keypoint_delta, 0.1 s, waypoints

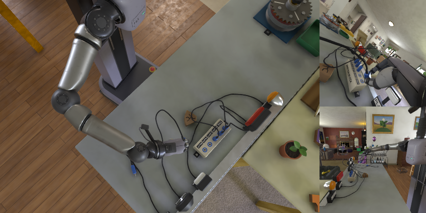R 106 942 123, 47 86 20, 88 -48 1, 3, tips 12 27 105, 13 48 106, 5 38 53, -9 36 47. Base. Camera 1937, 1 96 27, 100 -1 0

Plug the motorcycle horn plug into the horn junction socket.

R535491485513482538504490523t502516494i503483493m500500500r500500500 B501500501
